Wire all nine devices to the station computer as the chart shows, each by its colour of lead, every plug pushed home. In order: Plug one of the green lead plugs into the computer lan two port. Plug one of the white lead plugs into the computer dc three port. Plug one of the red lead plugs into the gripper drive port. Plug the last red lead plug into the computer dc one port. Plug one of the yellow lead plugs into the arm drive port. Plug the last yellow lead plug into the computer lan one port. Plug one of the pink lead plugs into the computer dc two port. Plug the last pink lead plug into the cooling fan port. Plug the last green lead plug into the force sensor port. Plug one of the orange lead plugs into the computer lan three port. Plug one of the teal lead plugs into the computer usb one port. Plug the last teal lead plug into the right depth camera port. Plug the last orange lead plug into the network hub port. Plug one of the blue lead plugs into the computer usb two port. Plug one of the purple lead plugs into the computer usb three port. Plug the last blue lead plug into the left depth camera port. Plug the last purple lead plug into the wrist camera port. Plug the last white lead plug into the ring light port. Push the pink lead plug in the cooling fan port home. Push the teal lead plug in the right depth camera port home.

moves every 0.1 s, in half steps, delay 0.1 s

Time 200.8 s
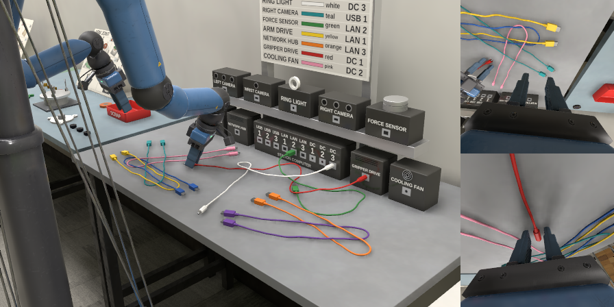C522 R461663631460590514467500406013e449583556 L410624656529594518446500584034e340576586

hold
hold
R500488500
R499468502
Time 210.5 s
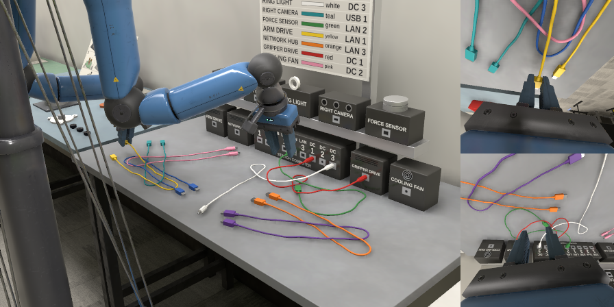C522 R526624548519594528416500555034e437586535 L406650660475591533420500440015e348584609

L569474529484550497500
L583498535485562495500
L585512538487566494500
L586516540492566493500
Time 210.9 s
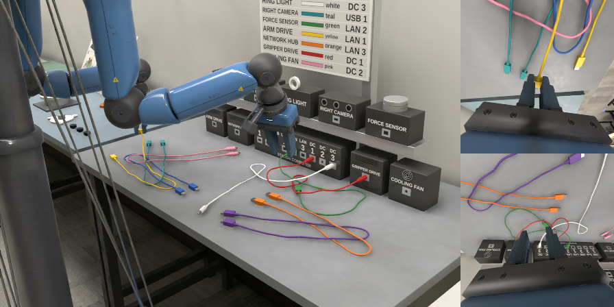C522 R526624548519594528416500555034e437586535 L422648668492595530402498480015e358585612

L584512540496566493500
L585508538500566492500
L584506540505566491500
L584504542507566492500
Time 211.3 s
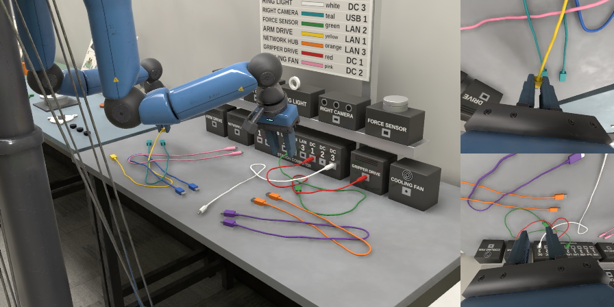C522 R526624548519594528416500555034e437586535 L442650677512595528405503530015e368586617

L583502544511566493500
L582502546512560493500
L580504547514552496500
L568510543511536497500
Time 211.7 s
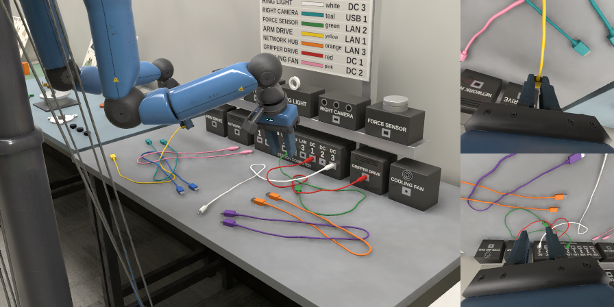C522 R526624548519594528416500555034e437586535 L460651687529592527428502570015e379585625

L556514538507522496500
L541516531
L529514523500502500500
L515508513
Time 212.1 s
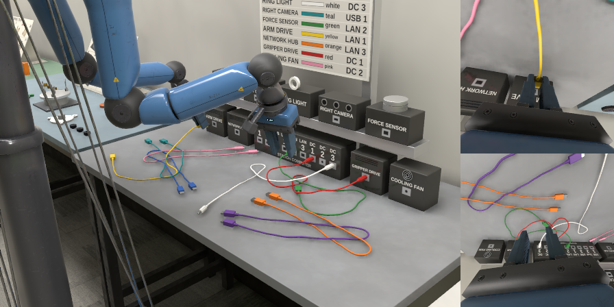C522 R526624548519594528416500555034e437586535 L470655694533591527436500577015e388582632

hold
hold
hold
hold
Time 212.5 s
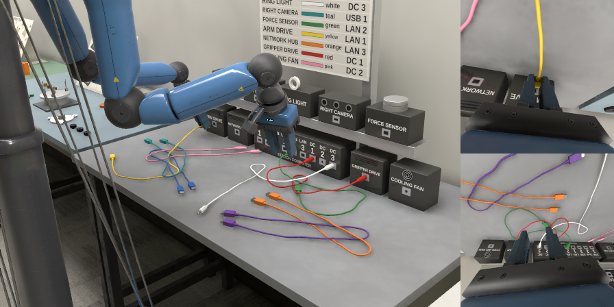C522 R526624548519594528416500555034e437586535 L471655695533591527436500577015e389582633

hold
L506500502
L510500503502502501500
L513498506
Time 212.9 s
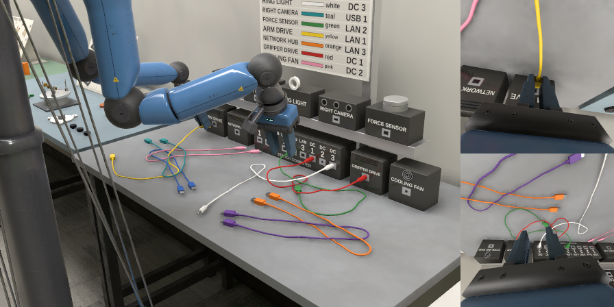C522 R526624548519594528416500555034e437586535 L472655695533591527436500577015e390582633

L512498510500500500500
L513498512
L515500513
L521500519
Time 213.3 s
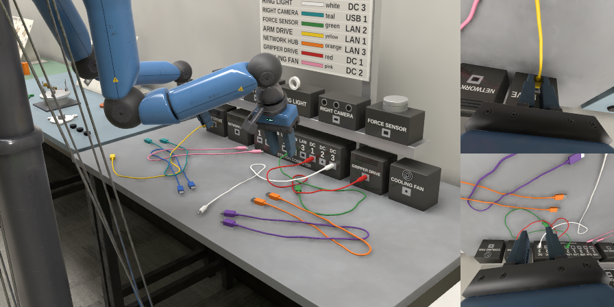C522 R525624548519594528416500555034e437586535 L473655696532591526436500577015e393581636

L526500525
L526502525
L523504521
L510504509
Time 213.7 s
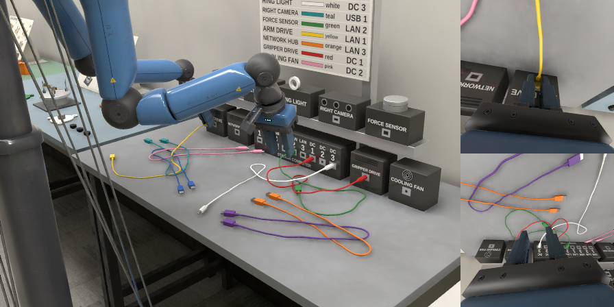C522 R525624548519594528416501555034e437586535 L474655697531591526436500577015e394580637

L500504500
L498502499
L500502500
hold
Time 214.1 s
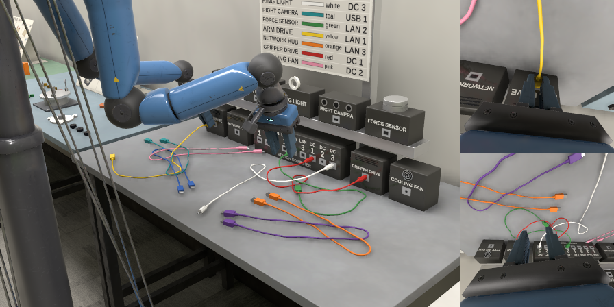C522 R526624548519594528416500555034e437586535 L474655697533590527436500577015e393581636

hold
L508502507
L514502510
L515502513
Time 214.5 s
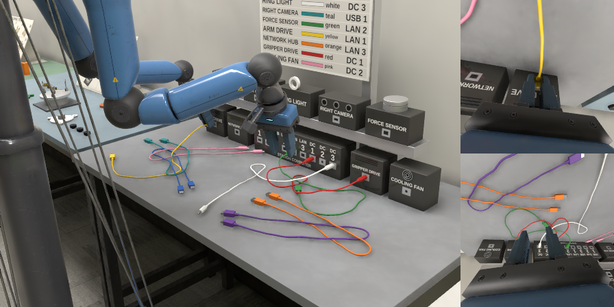C522 R525624548519594528416501555034e437586535 L474655697532591527436500577015e394580636

hold
hold
hold
L503504503
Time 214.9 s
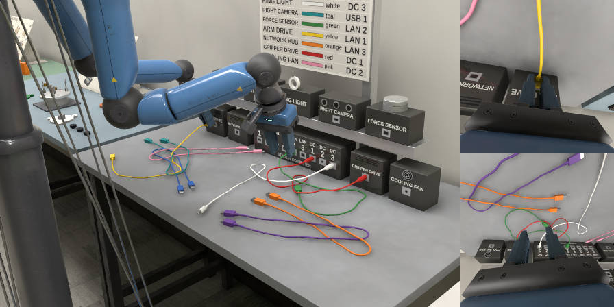C522 R525624548519594528416501555034e437586535 L474655697532591527436500577015e394580637

L495504496
hold
L495502494
hold
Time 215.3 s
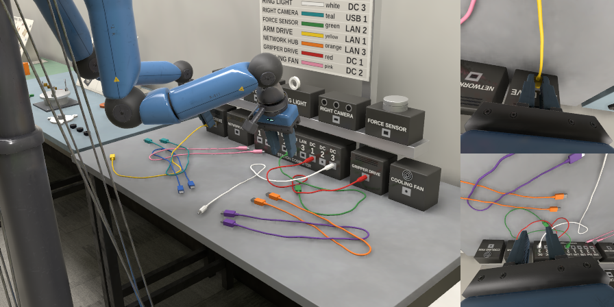C522 R526624548519594528416500555034e437586535 L474655697533590528436500577015e392581635

hold
L496502499497500503515
L497502503497500503507
L495504503
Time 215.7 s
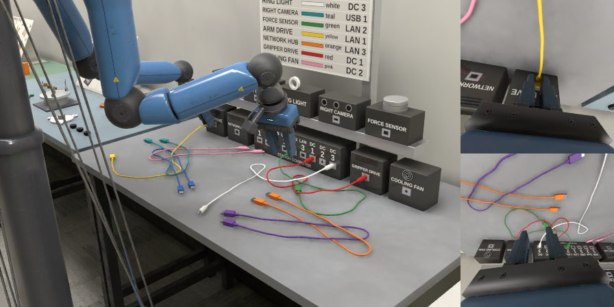C522 R526624548519594528416500555034e437586535 L474655697533590527436500577015e393581636

L496506501499500502500
hold
L500500500
hold
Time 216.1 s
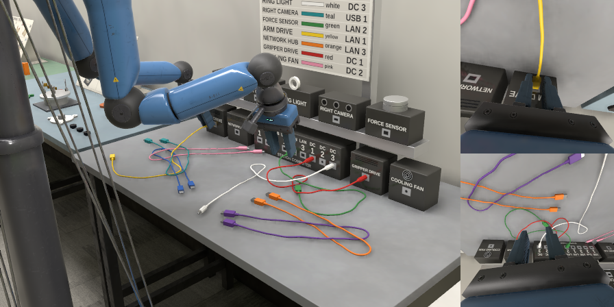C522 R526624548519594528416500555034e437586535 L474656697532591527436500577022e393581636

hold
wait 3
L500500500500500500478
hold
hold
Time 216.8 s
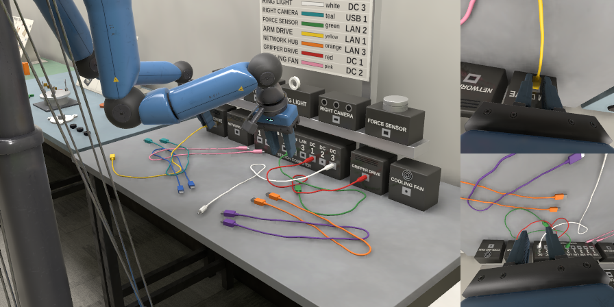C522 R526624548519594528416500555034e437586535 L474656697532591527436500577022e393581636

hold
hold
hold
hold
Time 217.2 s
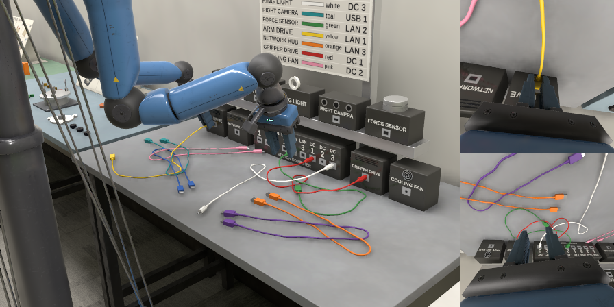C522 R526624548519594528416500555034e437586535 L474656697532591527436500577015e393581636

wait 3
L501500504
L505500510
L511500514
L516500517
L517500520
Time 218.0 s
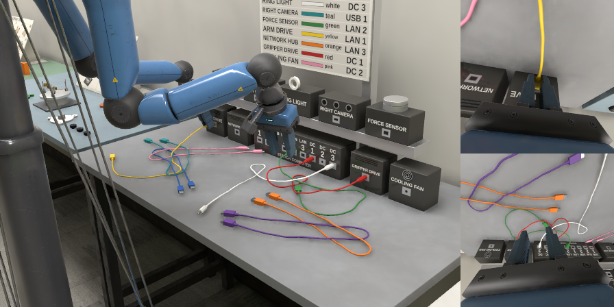C522 R525624548519594528416500555034e437586535 L474656697532591526437500577015e395580637

L516500517
hold
hold
L502500507
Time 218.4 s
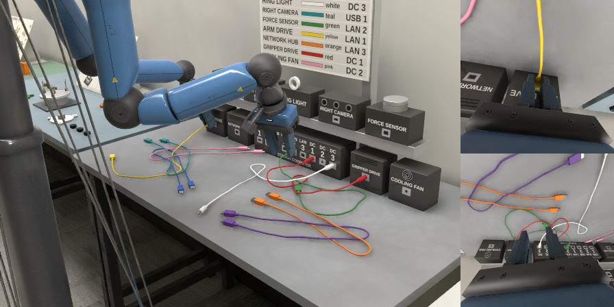C522 R525624548519594528416500555034e437586535 L475656698531591526436500577015e395579638

L494500500
hold
L494498498
hold
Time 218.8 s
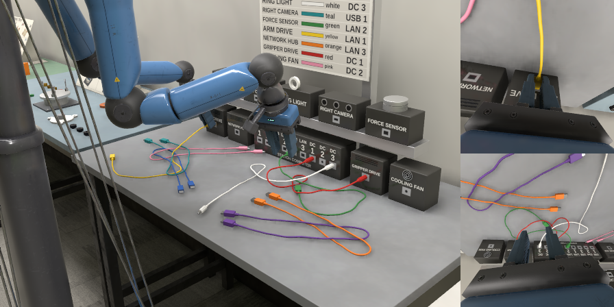C522 R526624548519594528416500555034e437586535 L475656698532591527436500577015e393580636

hold
L494498500500500500519
hold
hold
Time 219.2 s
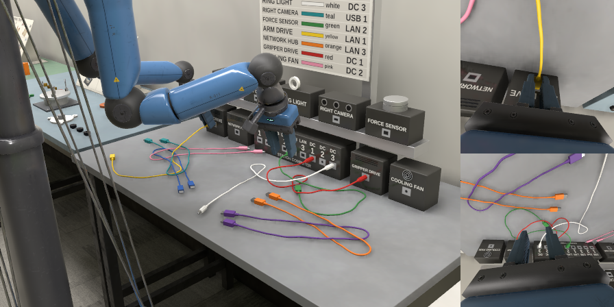C522 R526624548519594528416500555034e437586535 L475656698533591527437500577015e393580636

hold
hold
L501500498
R499500504 L501498498
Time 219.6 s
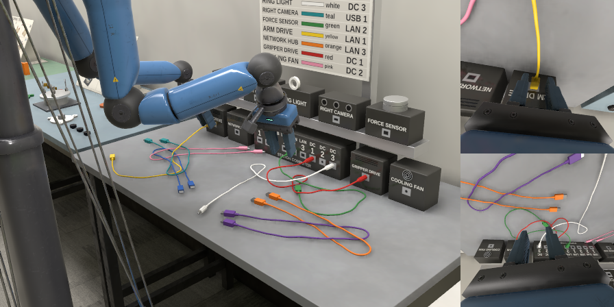C522 R525624548519594528416501555034e437586535 L474655698532591527436500577034e393580636

R491500516500502500500 L492486491
R480500534500506500500 L480472482
R466500552500508500500 L465454471501500498500
R456498564500508500500 L451440460
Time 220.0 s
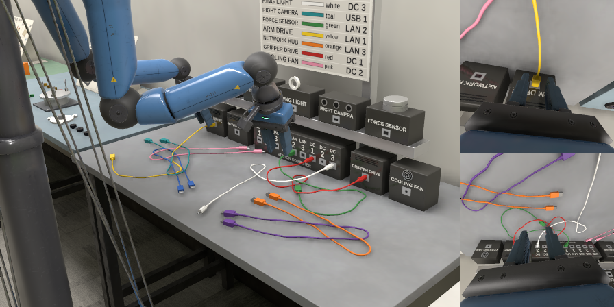C522 R522624556520594527419500558034e432586534 L470649694533591527436500577034e386583631

R461498555 L441434453
R472498538502502499500 L438434450
R488500519 L440440449
L445446452
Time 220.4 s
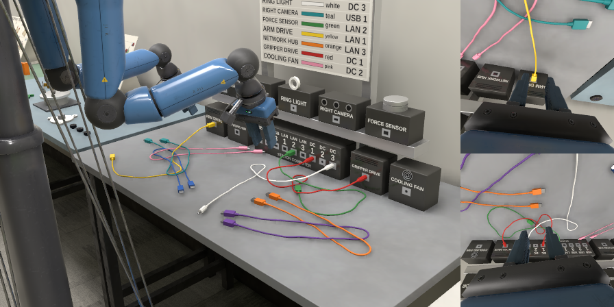C522 R515624565521594527420501560034e426585532 L456635683533590527436500577034e372586620

L457458462499500502500
L470472474
L484488489
hold
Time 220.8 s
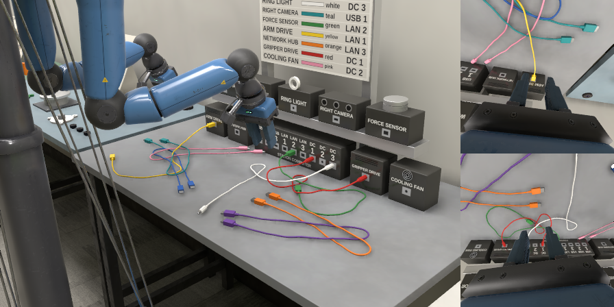C522 R515624564521594527420500560034e426585533 L449628677533591527436500577034e365586615

L500500500
hold
hold
hold
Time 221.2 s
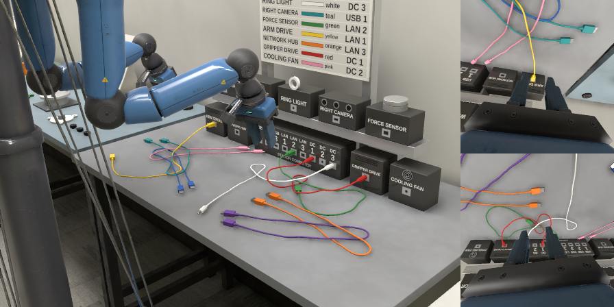C522 R515624565521594527420500560034e426585533 L449628677533591527436500577034e365586615

hold
L500498500
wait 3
B500498500
B499493500
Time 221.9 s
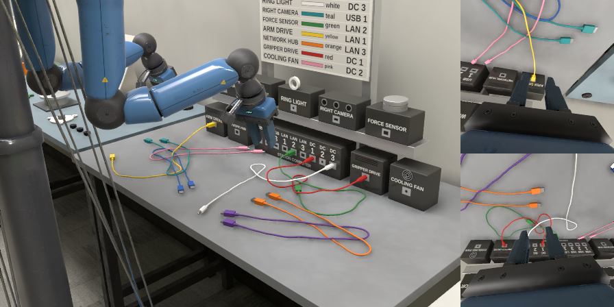C522 R515624565521594527420500560034e427585532 L449628677533591527436500577034e365586615

B498487500
B496480500
B495473500
L504498493 B494467500
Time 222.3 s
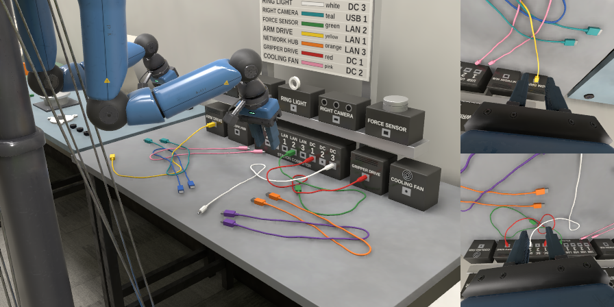C522 R519624559521594527420501560034e431585525 L452628671533591527436500577034e370586608

B494462499
B493458499
B492455500
B491452500
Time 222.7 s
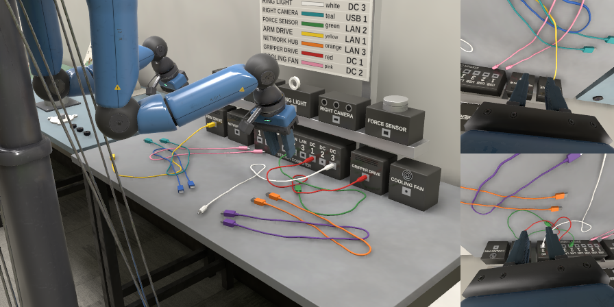C522 R528624543521594527420501560034e440585509 L462628655533591527436500577034e379586592

B491451500
B492450500
B492450500
B491451499
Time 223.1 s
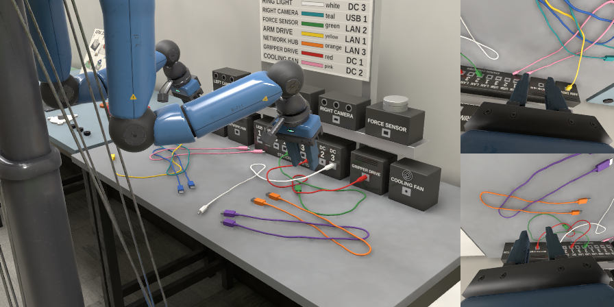C522 R539624523521594527420500560034e452585489 L473628635533591527436500577034e391586572

B491453499
B493456500
B494461500
B494466500
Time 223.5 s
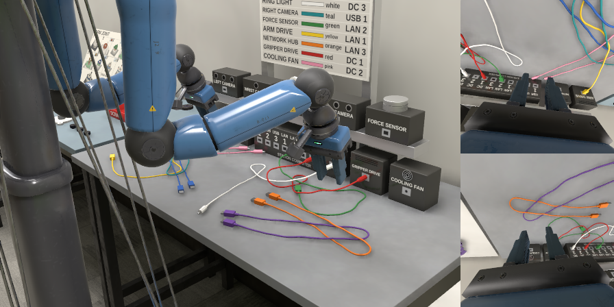C522 R550624505521594527420500560034e462585472 L484628617533591527436500577034e401586555

B494471500
B496477500
B497483500
R497498503 B498490500
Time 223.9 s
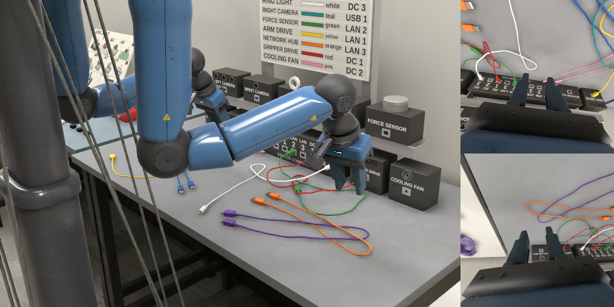C522 R556624494521594528420500560034e467585462 L490628606533591527437500577034e406586545

hold
hold
L481506515500494500500
L461510526500488500500
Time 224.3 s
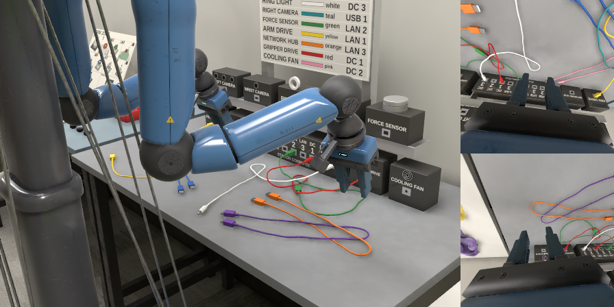C522 R556624493521594527420500560034e467585461 L490628606532591527436500577034e406586544

L441512537500482500500
L424516546500476500500
L411520553499470502500
L404522557499466502500
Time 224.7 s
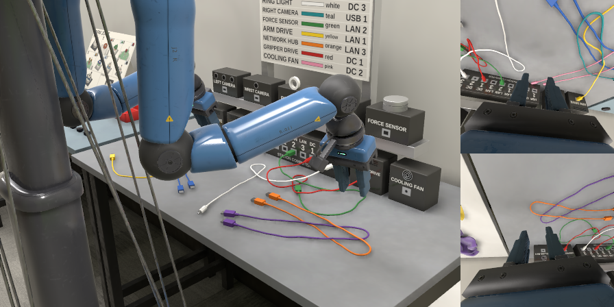C522 R556624493521594527420500560034e467585461 L476632615528591532425500566034e403586540

L399522559500466500500
L399522557500466500500
L400522556499464502500
L398522553501464502500
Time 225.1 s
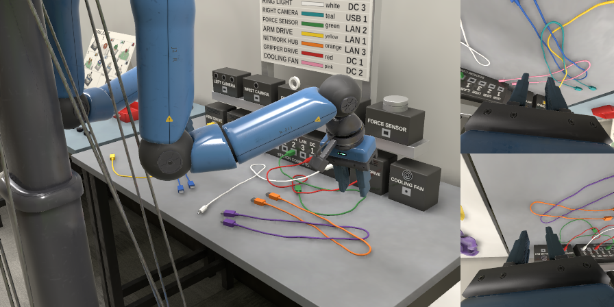C522 R556624493521594527420500560034e467585461 L454637628519591537410501544034e404585537

L397520551502466501500
L397520551502466501500
L397522553501466502500
L395522550501466502500
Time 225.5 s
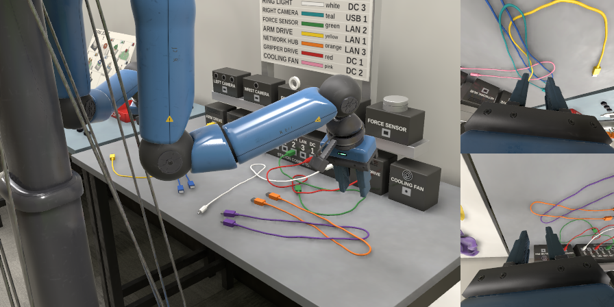C522 R556624493521594527420500560034e467585461 L431641639509591541402501519034e407586539

L396520548502468501500
L396522546502470501500
L399520543499472502500
L409518538499474502500
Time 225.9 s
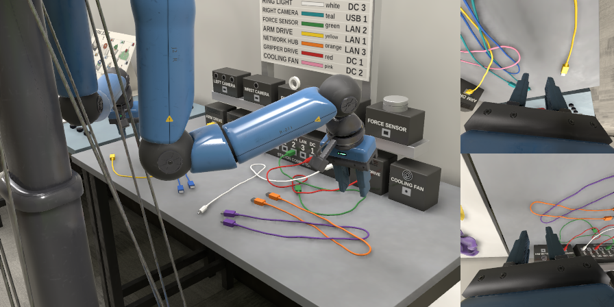C522 R556624493521594527420500560034e467585461 L408646650499591542400501496034e409586547

L431514529501482502500
L454510520499488502500
L476504510
hold
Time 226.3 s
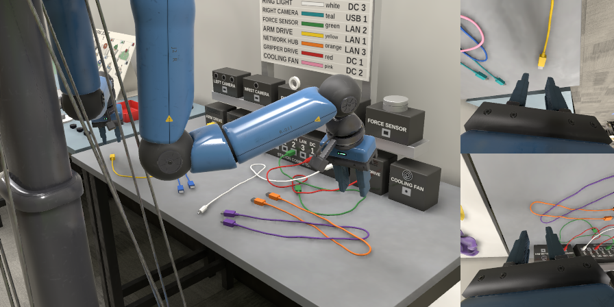C522 R556624493521594527420500560034e467585461 L395649655493591541401500483034e408586553

hold
hold
L502516494502498501500
L503532489
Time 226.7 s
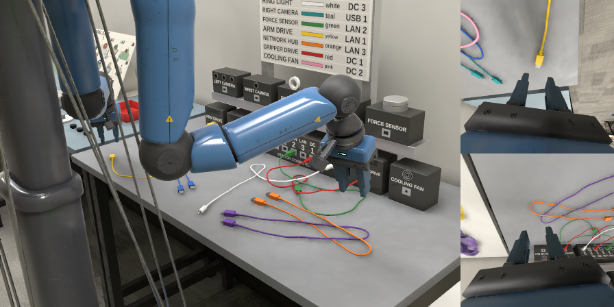C522 R556624493521594527420500560034e467585461 L394650655493591542401500483034e408586552

L504546487500498500500
L503552489500498500500
L502546492
L501532498
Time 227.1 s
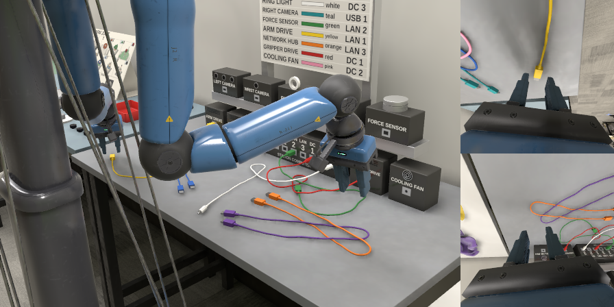C522 R556624493521594527420500560034e467585461 L395660653492591542402500482034e408586552

L500516500
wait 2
L500498500500500500466
hold
L500500500
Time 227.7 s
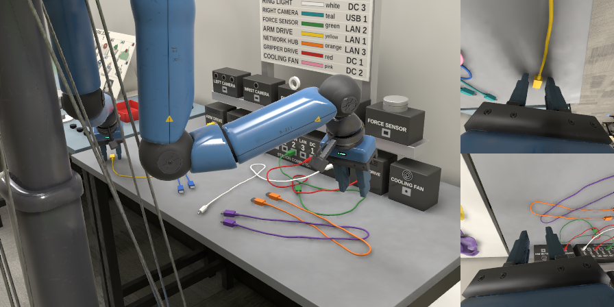C522 R556624493521594527420500560034e467585461 L395663653492591542402500482034e408586552

hold
hold
hold
L500496500
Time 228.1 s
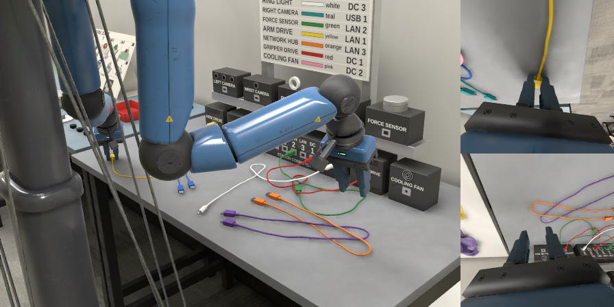C522 R556624493521594527420500560034e467585461 L395663653492591542402500482015e408586552

L500478500
L500454500
L500430500
L502412501
